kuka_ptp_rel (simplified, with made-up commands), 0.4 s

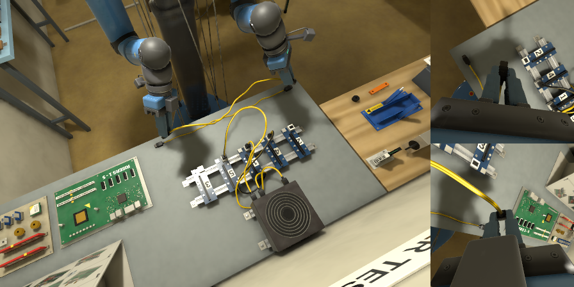R joints -15 -13 137 -23 -100 -35, 406 -218 198, 44 -28 -85, 53 -68 50, 15. L joints -18 -6 133 -28 -112 -126, 407 215 201, 30 37 -88, 77 -64 -1, 15. Torso joints 791. Base. Camera 762 -170 777, -39 11 -91, 41 91 -7

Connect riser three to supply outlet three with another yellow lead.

R: PTP_REL {A1 1.60, A2 0.72, A3 -11.60, A4 7.83, A5 21.87, A6 26.46}
R: GRIP(0.0)
L: PTP_REL {A1 -4.70, A2 11.81, A3 -13.76, A4 3.88, A5 5.20, A6 -7.46}
L: GRIP(0.0)
